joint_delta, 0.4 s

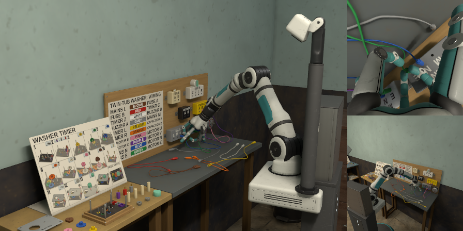R joints 37 32 91 42 36 -53, 670 -337 56, 58 5 -81, 79 -27 55, 16, tips 0 -17 132, 113 -36 129, 10 11 131, -12 12 132, -112 -36 130. Torso joints 528. Base. Camera -269 1810 721, 42 -88 -22, -90 -43 0

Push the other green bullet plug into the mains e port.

R499498507523482475499t500500500i500500500m484507496r518498492l498499498
